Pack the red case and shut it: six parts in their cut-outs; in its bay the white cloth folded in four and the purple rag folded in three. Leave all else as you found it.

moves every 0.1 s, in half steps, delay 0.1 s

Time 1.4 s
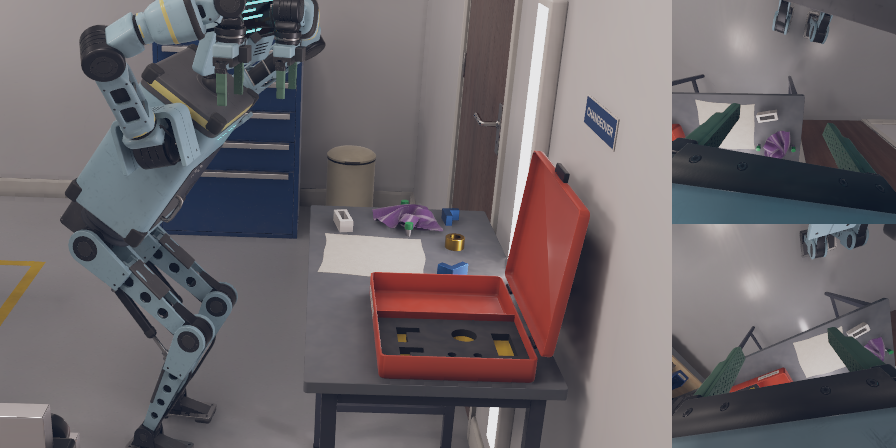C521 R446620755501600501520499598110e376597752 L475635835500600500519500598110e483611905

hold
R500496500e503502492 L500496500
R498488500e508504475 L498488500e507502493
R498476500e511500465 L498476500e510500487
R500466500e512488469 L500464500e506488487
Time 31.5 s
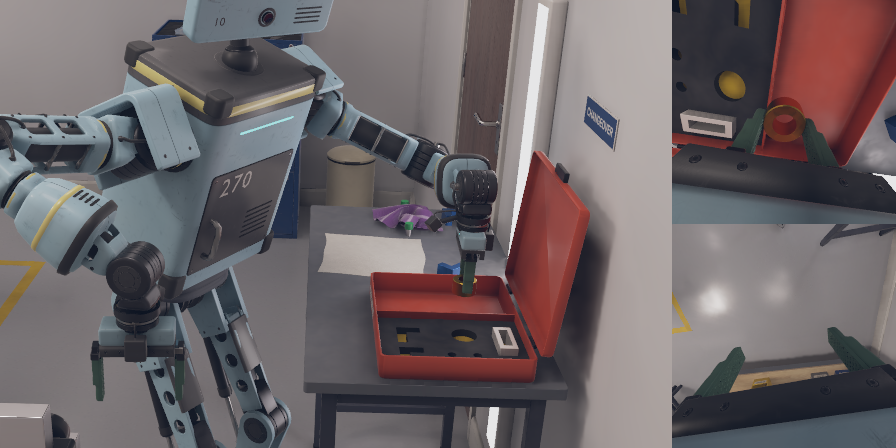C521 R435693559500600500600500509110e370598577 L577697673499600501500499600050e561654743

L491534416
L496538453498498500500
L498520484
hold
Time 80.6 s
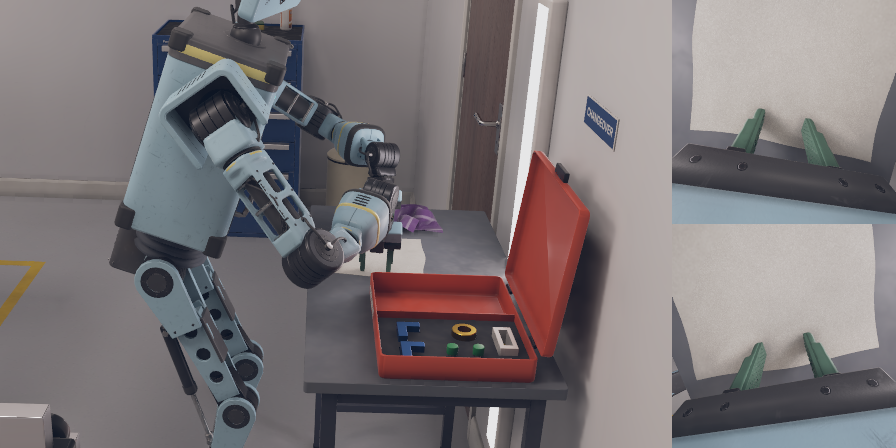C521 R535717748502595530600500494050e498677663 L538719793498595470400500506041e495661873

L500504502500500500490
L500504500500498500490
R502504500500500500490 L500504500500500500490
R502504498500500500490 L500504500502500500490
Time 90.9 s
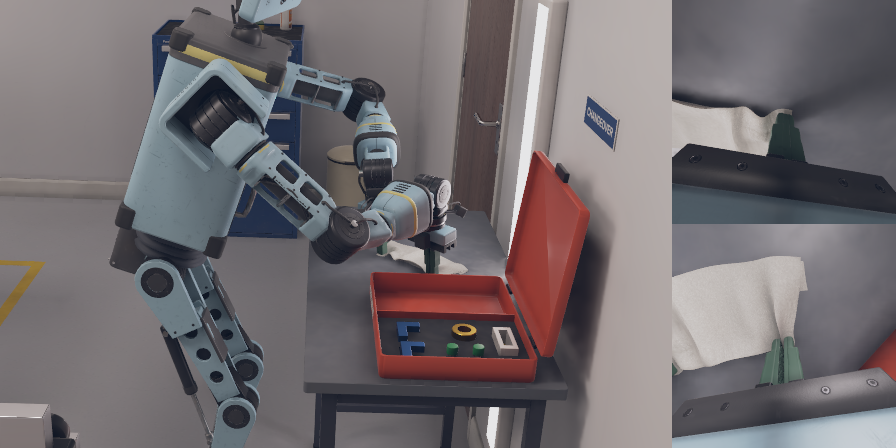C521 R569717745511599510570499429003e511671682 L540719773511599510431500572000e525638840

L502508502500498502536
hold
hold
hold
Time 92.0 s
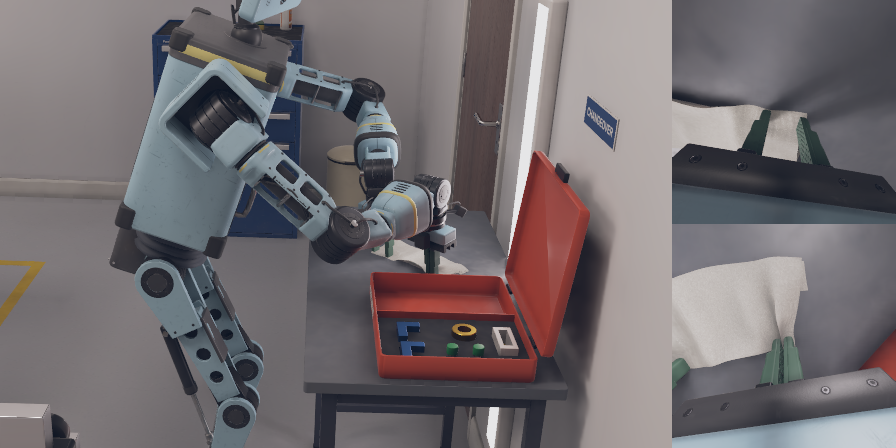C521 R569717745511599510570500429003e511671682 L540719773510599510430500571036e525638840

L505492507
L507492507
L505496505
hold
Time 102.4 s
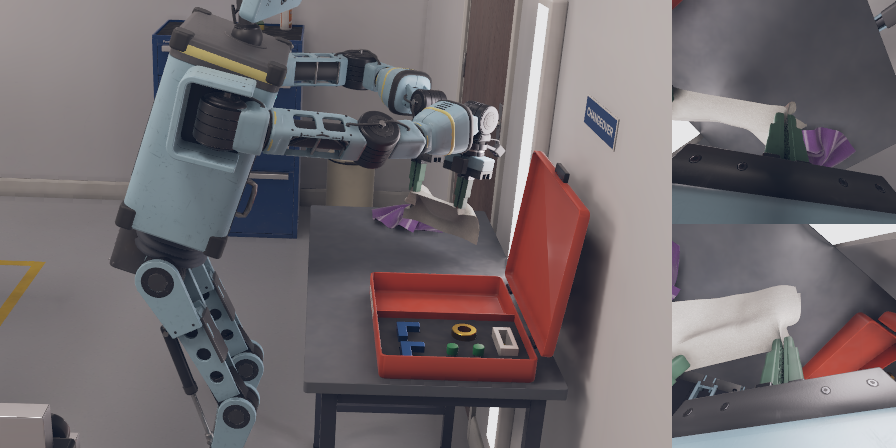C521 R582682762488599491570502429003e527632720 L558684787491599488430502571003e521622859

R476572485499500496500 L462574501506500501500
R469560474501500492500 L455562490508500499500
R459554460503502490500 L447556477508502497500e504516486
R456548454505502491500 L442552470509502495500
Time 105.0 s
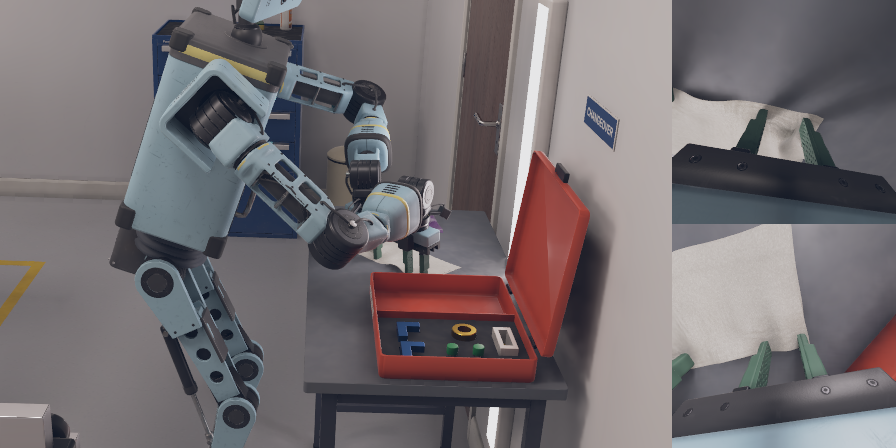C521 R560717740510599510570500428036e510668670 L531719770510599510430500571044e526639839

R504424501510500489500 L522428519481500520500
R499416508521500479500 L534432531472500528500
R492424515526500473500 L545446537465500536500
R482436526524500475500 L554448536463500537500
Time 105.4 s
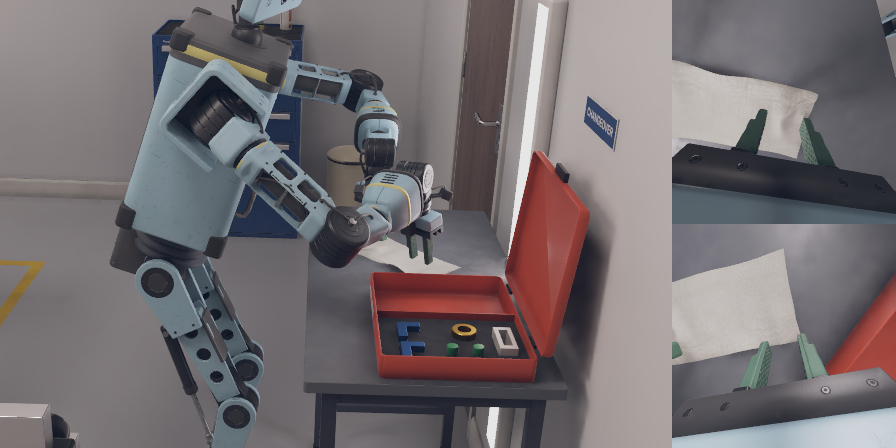C521 R560702741522595521570500428036e509666663 L537706776494600494430500571044e522633855

R470454540517500482500 L560452522465500534500
R458474553509500491500 L568460501474500527500
R449486560 L574470478481502518500
R449490560502500500500 L575480456488502511500
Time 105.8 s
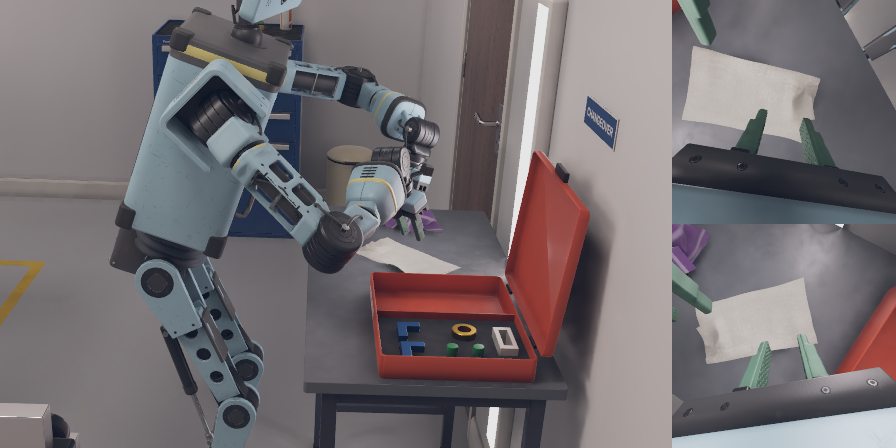C521 R551693752532589531570500428036e508669665 L553696778471591471430500571044e522634854

R459494549 L561490456493500507500
R478498525 L530496476
hold
hold
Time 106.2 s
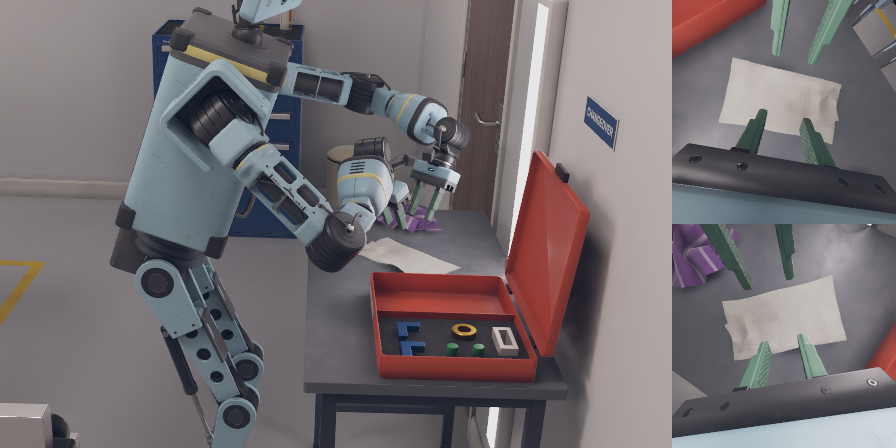C521 R546692758532589531570500428036e509670670 L561694772467589468430500572044e525634845

hold
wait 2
R500500498
hold
hold
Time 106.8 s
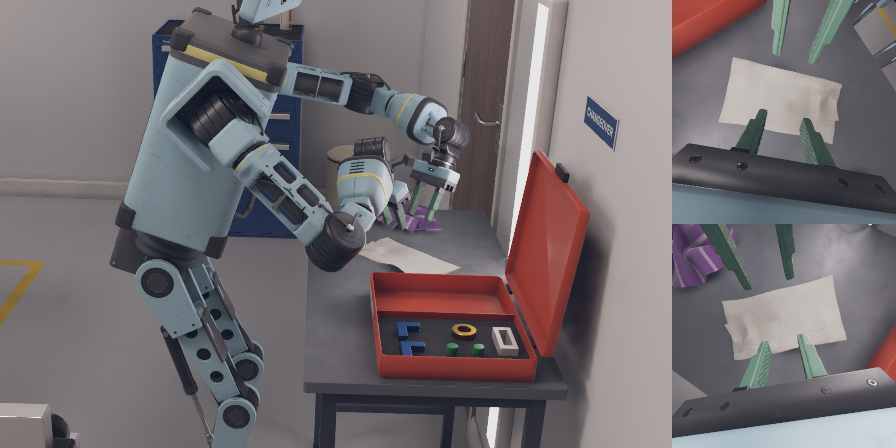C521 R546692758532589531570500428036e509670670 L561694773468589468430500571044e525634845

R502502500
hold
R500504500500500500520 L502504500500500500512
R496532499 L501534504502500498500
R492568499498500502500 L501568508505500497500
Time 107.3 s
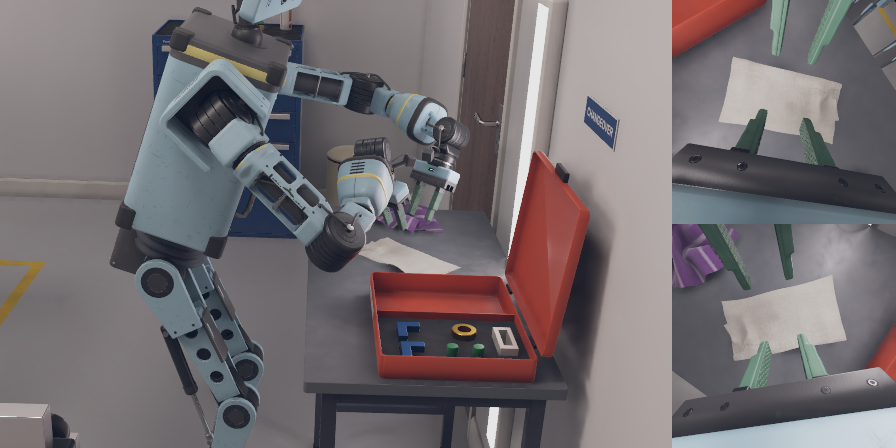C521 R546693758532589531570500428048e508671670 L561695773468589468430501571052e525636845

R490588499495500505500 L503586510505500497500
R492584501495500505500 L505584511505500495500
R494566501 L501566508
R496544499 L499544504
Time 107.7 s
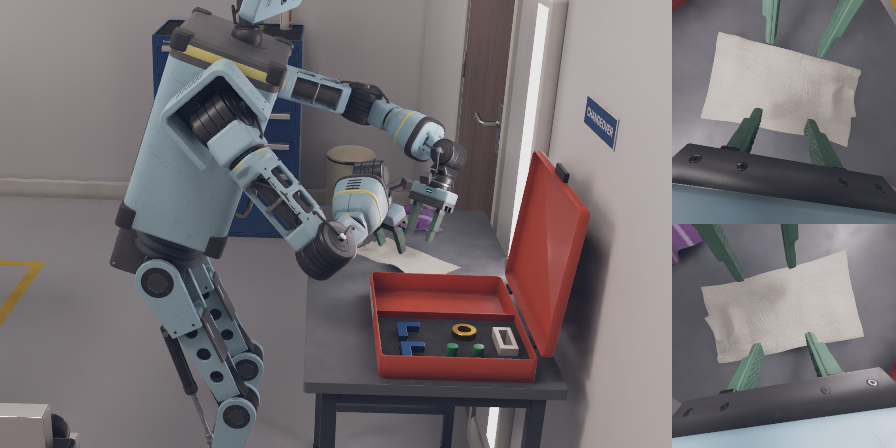C521 R544711758529591529570500428056e503676670 L561713775470591471430500572056e523643842

R498532500 L500532502e499508492
R498528500 L500528500
R500516500 L502516500
R500506498498500500500
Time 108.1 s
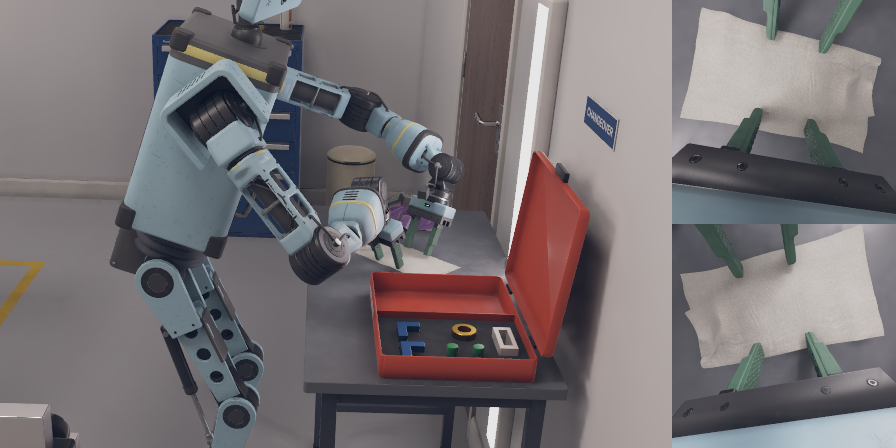C521 R544717758529591529570500428056e501678670 L562719775471591471430500572056e523645840

hold
hold
R500508498498500500490 L500508500500500500490
R500508498498500500490 L500510500500500500490
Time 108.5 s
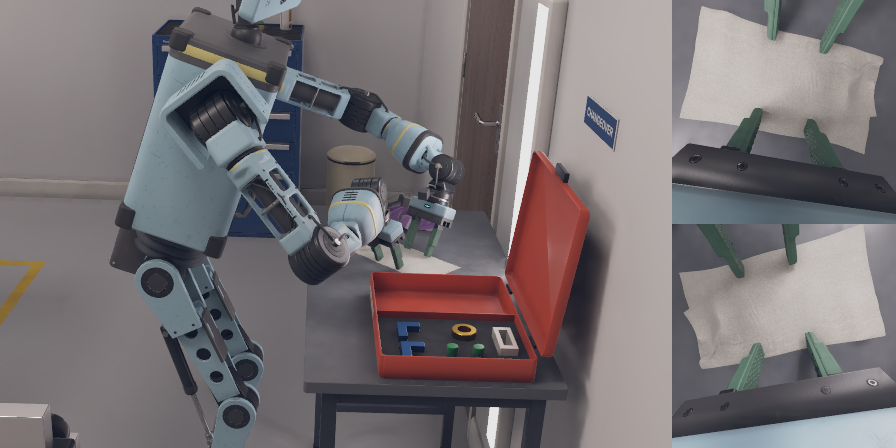C521 R544717758529591529570500428056e501678670 L562719775471591471430500572055e523645840

R502508498498500500490 L498510500500500500490
R502508498498500502490 L498510500500500500490
R503508496498500502490 L500510500500500500490
R503508496498500500490 L498510500500500500490
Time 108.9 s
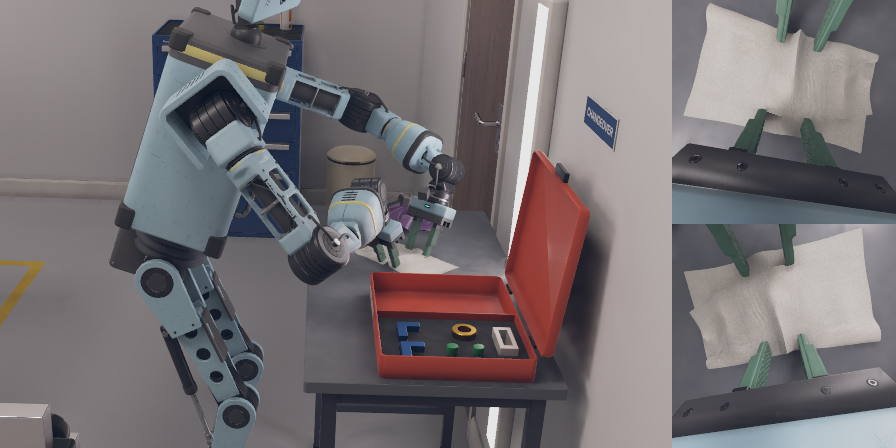C521 R544717758529591529570501429031e501678670 L562719775470591471430500572046e523645840

R503508496498500500490
R502508498498500500490 L498510502500500500490
R502508498498500500490 L498510500500500500490
R503508496498502500491 L500510500500500500490
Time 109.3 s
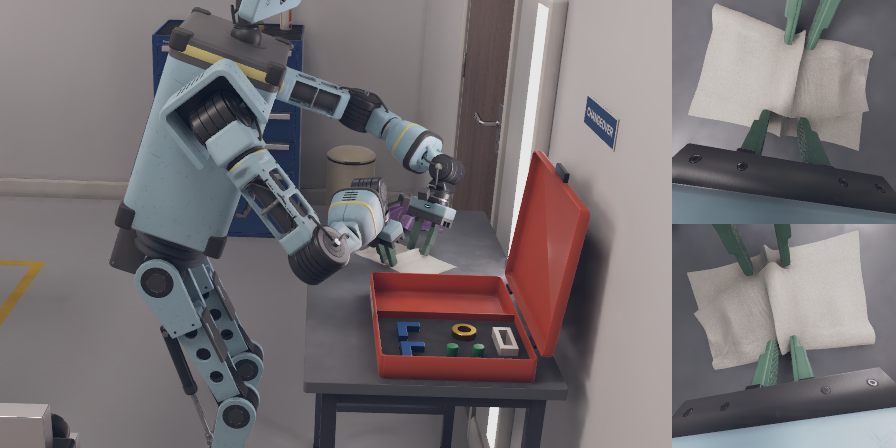C521 R544717758529591529570500429012e501678670 L562719775471591471430500572030e523645840

R503508496500502502494 L500510500500500500490
R500508498500500502500 L500510500500500500490
L498510502500500500491
L498510502500500500491
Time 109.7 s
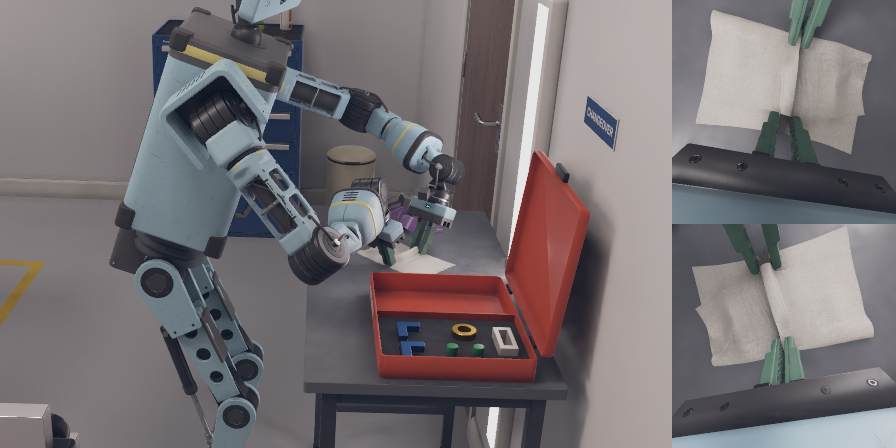C521 R544717758530591529570500428005e501678670 L562719775471591471430500572011e523645840

hold
L498510500500500500495
L498508500
R500506500
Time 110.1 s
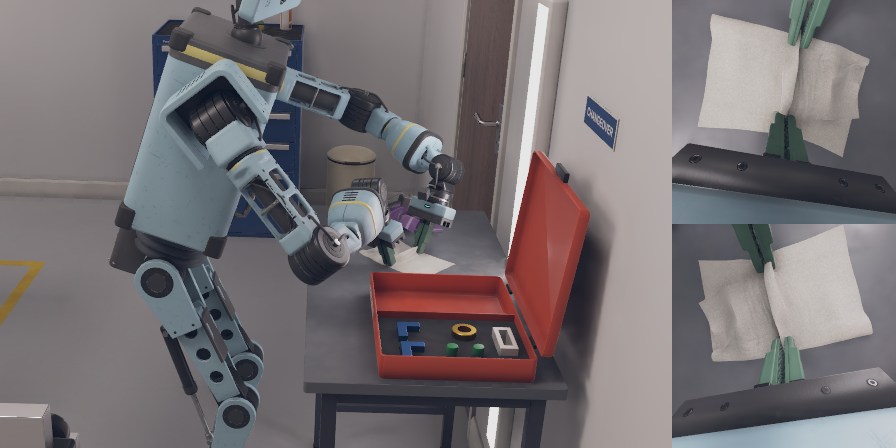C521 R544717758530591529570500429005e501678670 L562719775471591471430501572002e523645841

hold
hold
R500474500 L500476500
R500448500 L500450500
R502454500500500500495 L500456500
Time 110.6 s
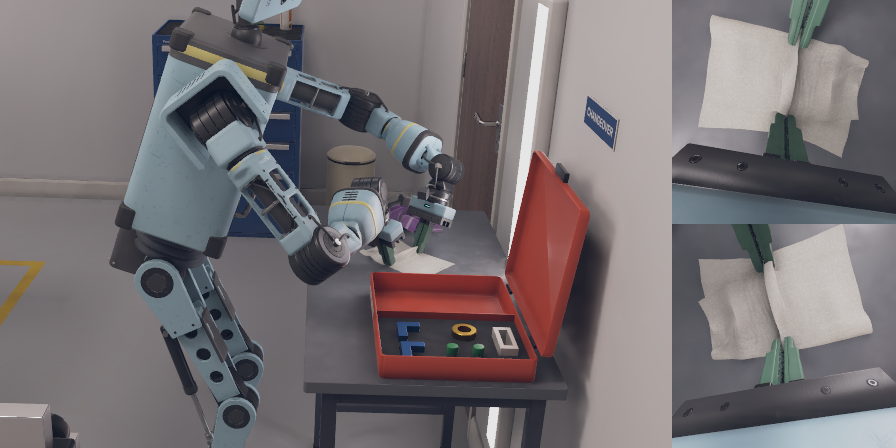C521 R544713758529591529570500428004e503676670 L562716775471591471430500572002e524642842

L498486502
L498500500
hold
hold
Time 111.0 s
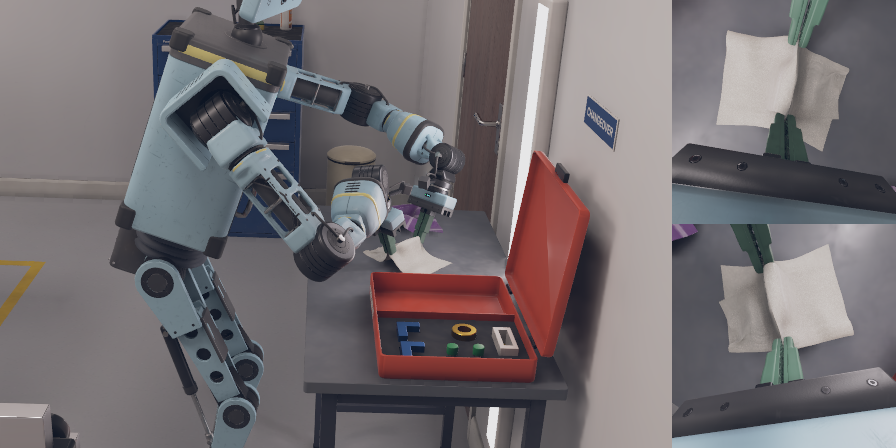C521 R544709758529591529570500429002e503676670 L562712775471591471430500572002e524641843

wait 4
R500502502
hold
hold
hold
R502456488500494500500 L499458492502494500500
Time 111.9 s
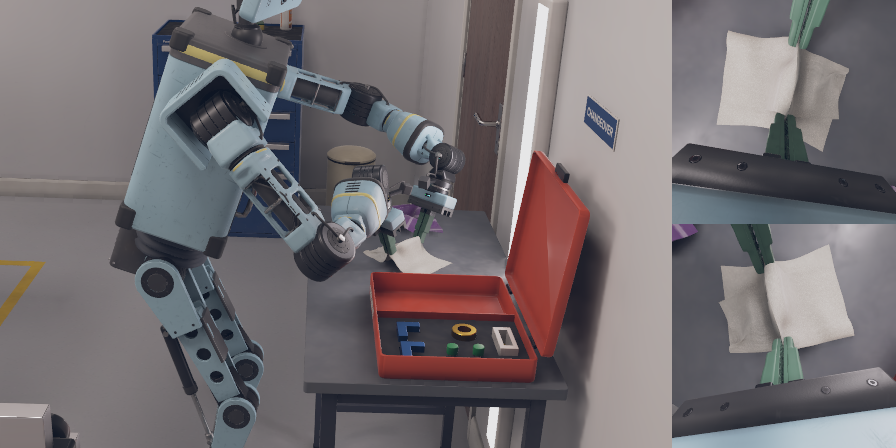C521 R544710758529591529570500429002e503676670 L561712775471591471430500572002e524641843

R506412475500490500500 L498414484502488500500
R508394469500488500500 L501392480500486500500
R506400471500486500500 L497402481500486500500
R511402465498484500500 L502402474498486500500
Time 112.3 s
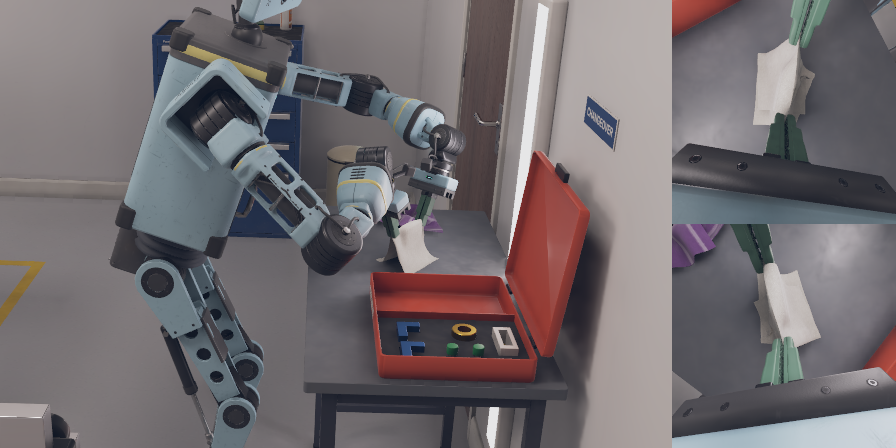C521 R545692753527591531575500434002e509667665 L561694772474591469424500565002e525632846

R516410454498482500500 L505410464498484500500
R527434433496478497500 L511432447497478495500
R537458418495476493500 L519458432495474493500e512474469
R545480409495474491500 L525480423495474491500
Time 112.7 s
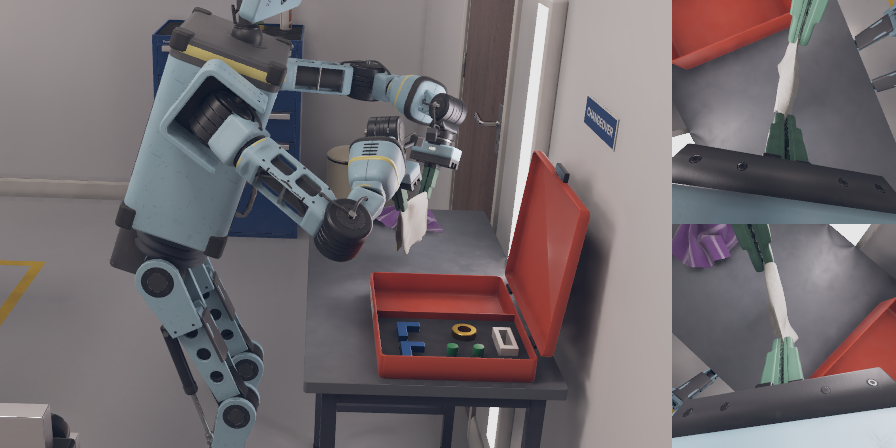C521 R550675741524591532584497446002e511657655 L563677762481591464416503554002e527624843

R547492406495474489500 L528492417493474489500
R547498406495474489500 L528498417494474487500
R547500406493474489500 L528498417496472487500
R547500406494472487500 L528500417496472487500
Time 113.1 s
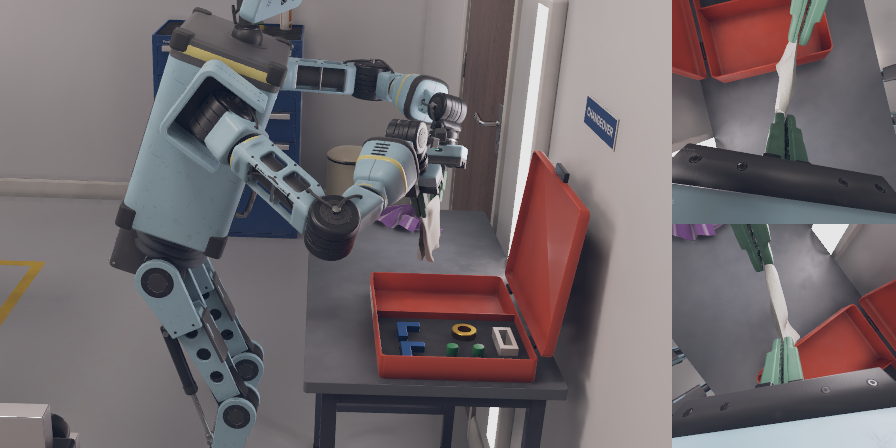C521 R560673721525591534593488464002e504651641 L569675745495591458408512536002e530623831

R547500406496472487500 L526500415496472487500
R549498406498474488500 L528500415498472488500
R549498406496474487500 L528500415498472486500
R549502408496472485500 L528502413498472484500
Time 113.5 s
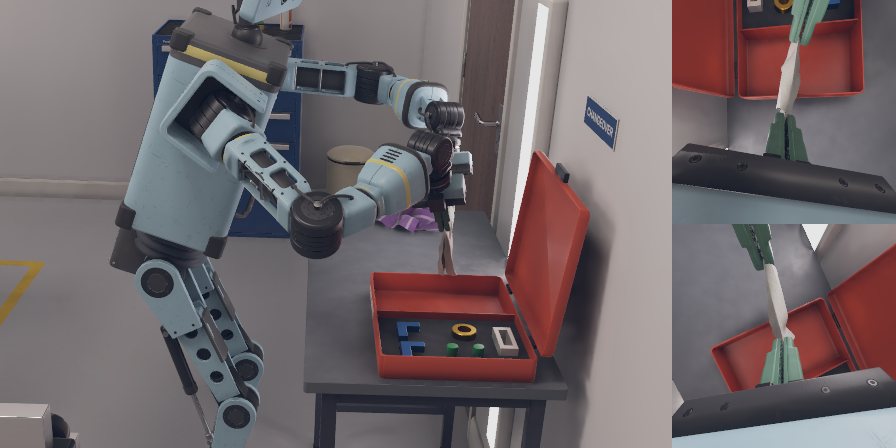C521 R571672701526589538596479483002e498646633 L575675726512589457404521516002e530621815

R546510412496474483500 L528510417498474482500
R536534432498480473500 L523534439500480474500
R522558457499486464500 L515560462501486464500
R503574480499492465500 L502574484501492464500
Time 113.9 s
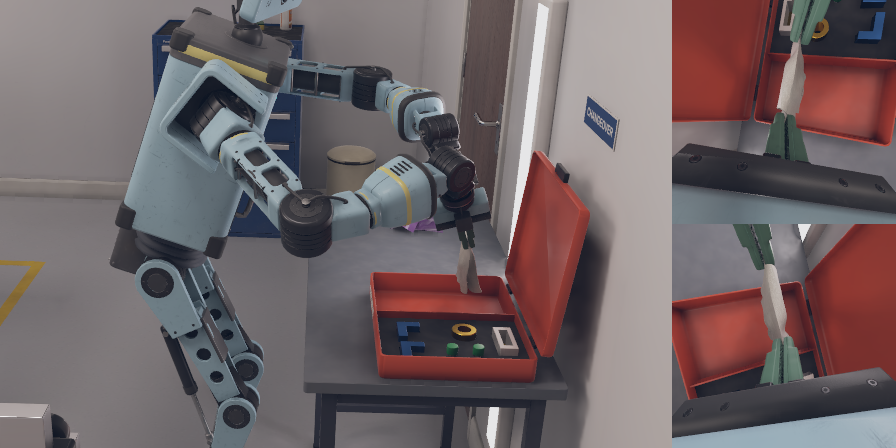C521 R580677685534585541593463500002e490647629 L580680710534585459407537500002e528623801

R487576494498498473500 L488578498500498472500
R470572500498500486500 L473576504
R460568500 L463572505e496530501
R449562501499500508500e467512491 L453564506501500508500
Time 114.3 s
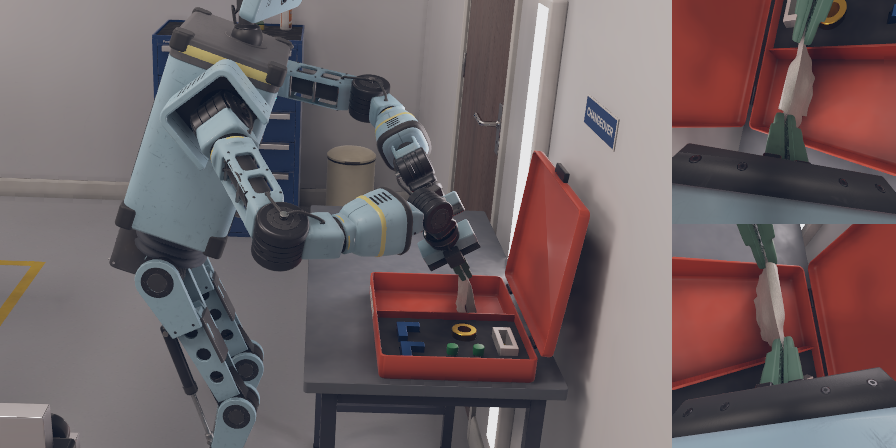C521 R576693683546578542586449502002e480651625 L576695708548578459414551498002e527629800

R443556500500500516500 L445560505502500516500
R437550501501500524500 L441554506503500523500
R435544501500500528500 L439546506502500527500
R437536499498500526500 L441538506500500526500
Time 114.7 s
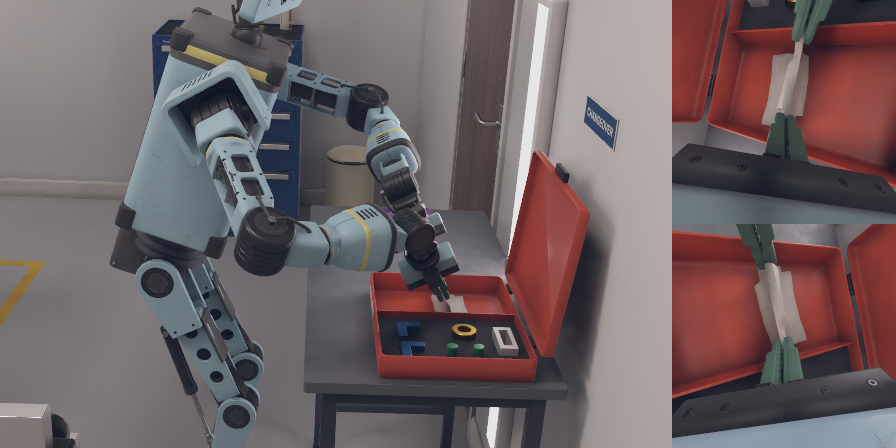C521 R564705682536584542592460502002e476652623 L563707707537583459408540498002e526635801

R441530500499500524500 L445532505501500524500
R443528502499500522500 L449528505501500522500
R447524501499500520500 L451526505501500520500
R465514501498500514500 L469518506502500512500
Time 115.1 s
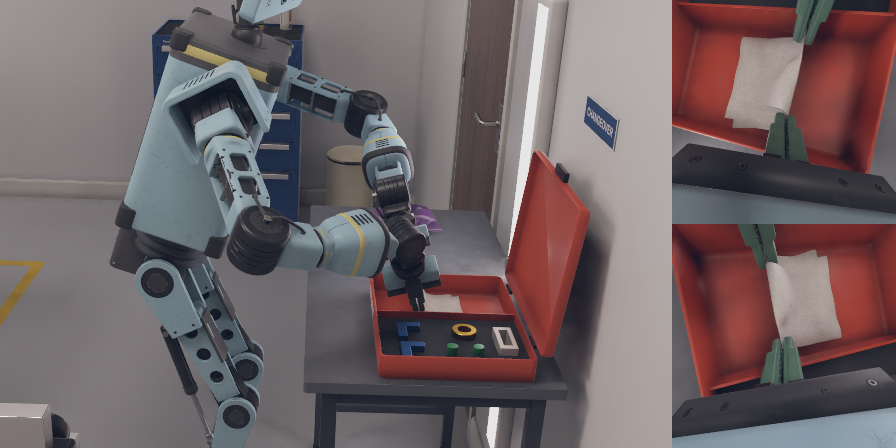C521 R552711682521589541597476502002e473651622 L552713707522588459403524498002e525639802

hold
R496500501500500502500
hold
L499502504
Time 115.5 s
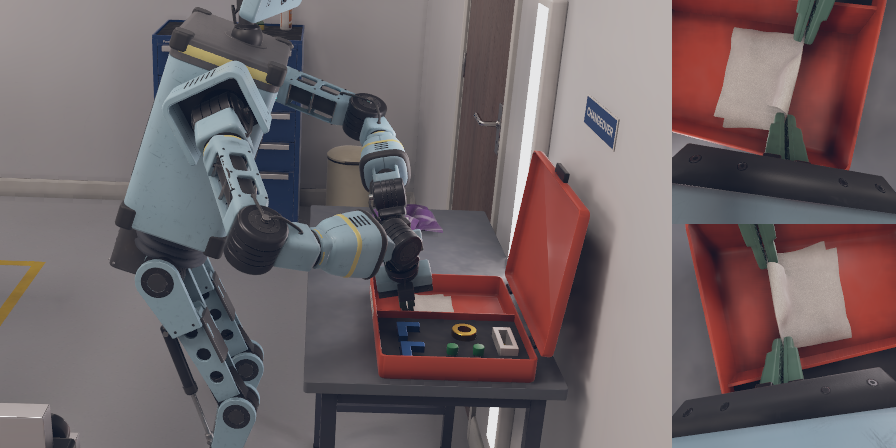C521 R550712682518589541598480502002e473651622 L549714707519589459402520498002e525640802

hold
R498500502500500500524 L501502506500500500524
hold
hold
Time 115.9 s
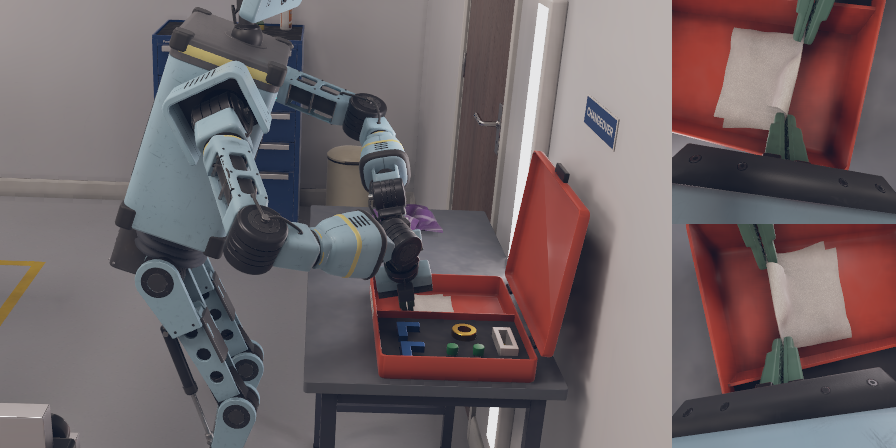C521 R550712682518589541598480501015e473650622 L549714708520589459402520498015e525640802

R499500504
R490500503 L490500501
R474498500 L474498500
R464488499500500502500 L462490499502500502500
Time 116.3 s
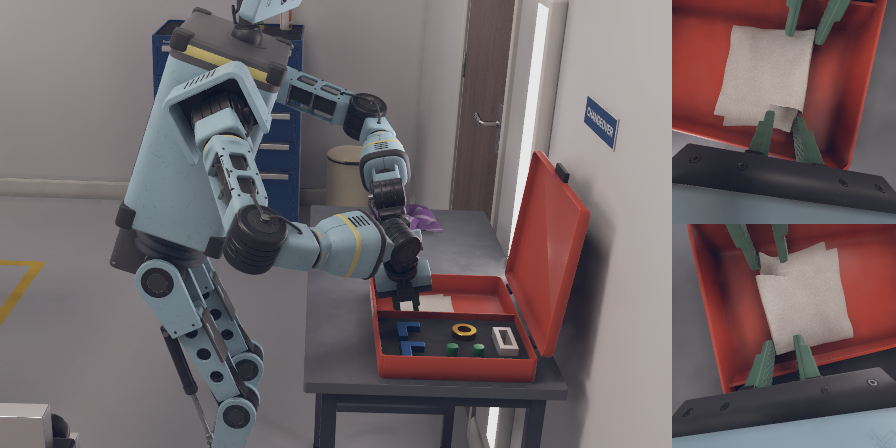C521 R548712682518589541598480502026e471649621 L548714708519589459402520498026e526640803

R462478501499500504500 L462480499501500504500
R478462501499500510500 L478462499501500508500
R506444501500500516500 L504444501500500514500
R534432501501500520500 L532430502499500520500
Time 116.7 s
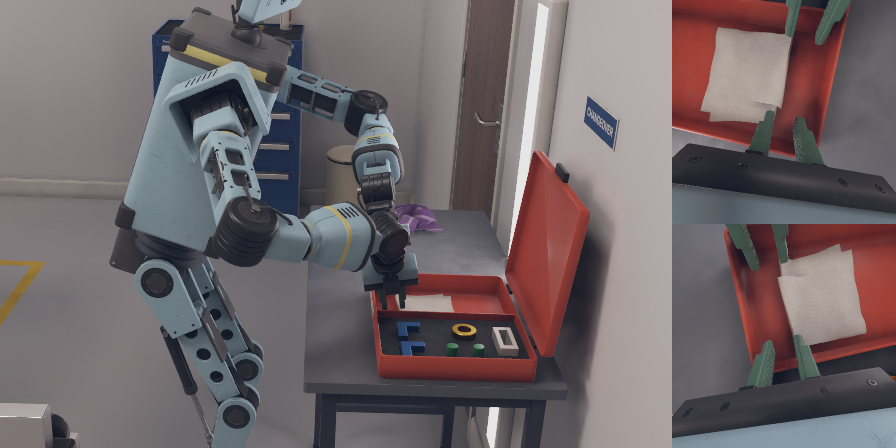C521 R542706682513590541599485502026e471645619 L541708708515590460401516498026e527636804

R552428501501500524500 L550426501498500526500
R547442527501502520500 L549442523499506522500
R524472572503508510500 L536474563501516510500
R508498602502510502500 L525496594502520500500
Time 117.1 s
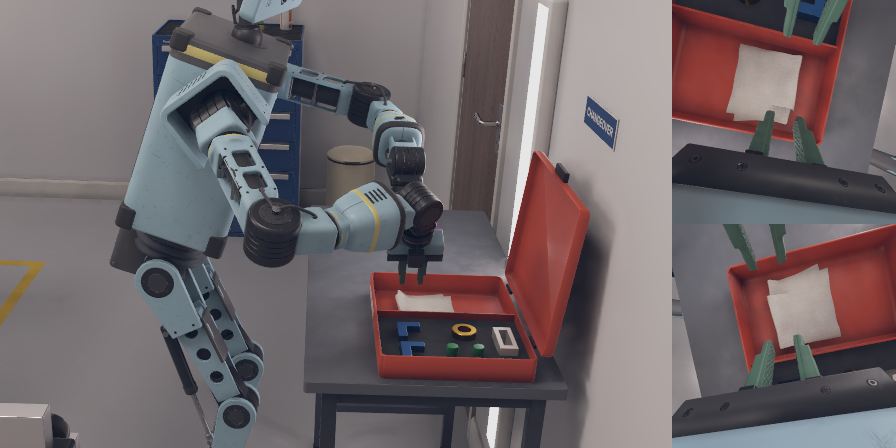C521 R551692686500591542600500500026e484650626 L551695711500591459400500501026e528632809

R503502611502512498500 L522500604500522498500
R503502611502512498500 L522502602502522500500e503494583
R503504609504512499500 L523504600502522500500e498494576
R505502608504512499500 L523502600502522500500
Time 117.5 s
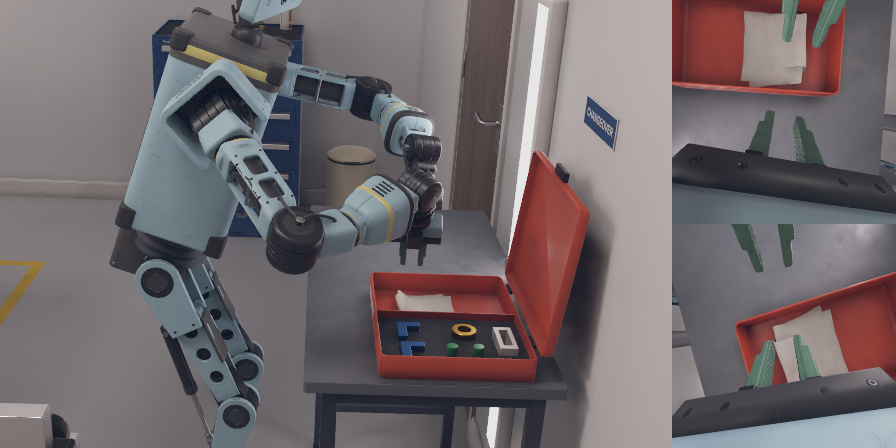C521 R551693710504590543600500492026e493658637 L556695734494592461401501517026e529631828

R505500610504510499500 L520502602502522500500
R503504611502510498500 L520504604502522500500
R503504609502512498500 L522502602502522498500
R503502607504512499500 L523502600502522498500
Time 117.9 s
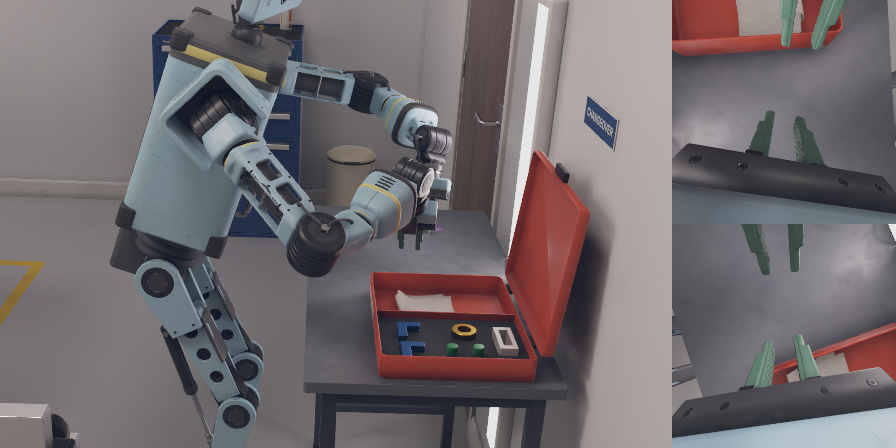C521 R552693734508589544599499484026e503664652 L561696756488592463406501533026e526632843

R503502607504512499500 L523502600502522500500
R503502607504512499500 L522502602502520500500
R505502608504510499500 L522502602502520500500
R505502608502510498500 L522504602502522498500
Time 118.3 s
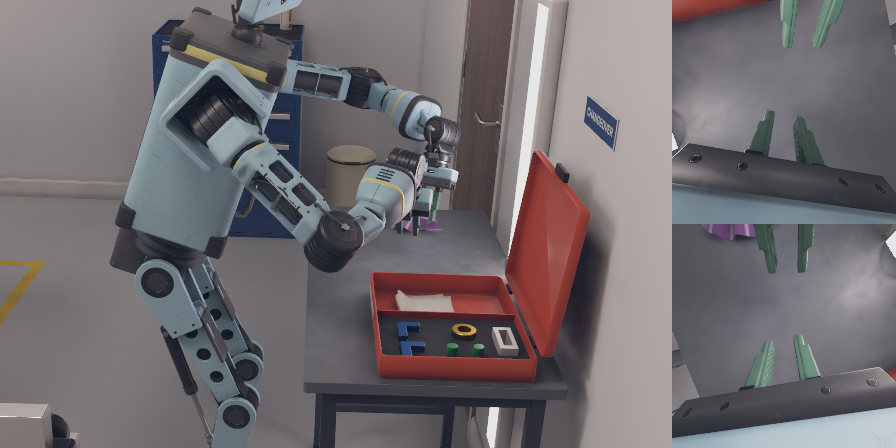C521 R553694758513588546597499475026e510668670 L566696778483593467412501548026e522632854

R503502607502512498500 L524504602502522498500
R503500607504512499500 L524502602502522500500
R503502607504512499500 L522502602502522500500e489490525
R503502607502512498500 L523502600502522498500e491488521
